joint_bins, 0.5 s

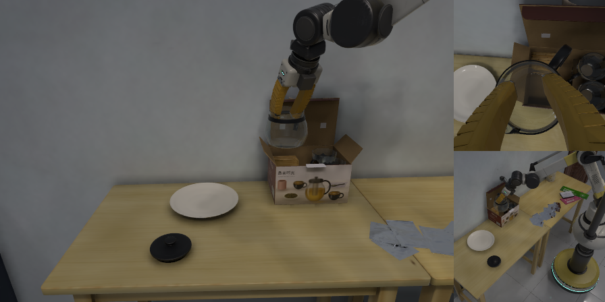R joints -38 35 124 -13 63 -155, 629 399 257, 48 13 -87, 27 -96 1, 38. Torso joints 91. Camera -179 553 475, 93 0 -36, -1 -100 -3

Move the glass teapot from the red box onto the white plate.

103 147 117 134 125 114 99 128
